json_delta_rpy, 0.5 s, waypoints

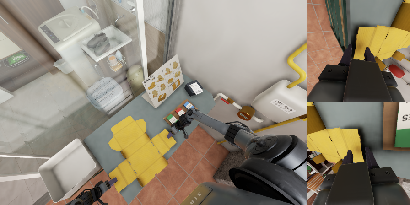R 289 -267 911, 0 50 -87, 0 -87 -50, 40. L 288 254 911, 0 -50 -86, 0 -86 50, 40. Base. Camera 210 -38 1894, 36 -27 -89, -61 -79 0

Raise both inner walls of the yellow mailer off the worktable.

{"right": {"position": {"x": -0.6, "y": 17.9, "z": 7.4}, "rotation": {"roll": -0.2, "pitch": 0.0, "yaw": 0.0}}, "left": {"position": {"x": -0.1, "y": -17.6, "z": 8.0}, "rotation": {"roll": 0.2, "pitch": -0.1, "yaw": 0.0}}}
